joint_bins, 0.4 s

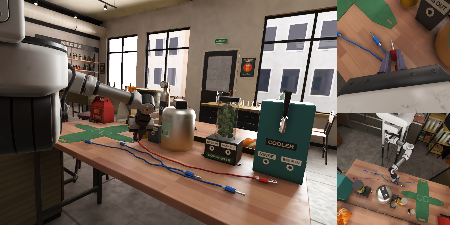R joints -78 102 104 101 117 76 82, 736 373 61, 23 54 -81, 92 -39 0, 16. Torso joints 587. Camera 202 -344 327, 71 69 -15, 70 -71 6

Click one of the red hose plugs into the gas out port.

121 131 130 123 127 95 190 0 128
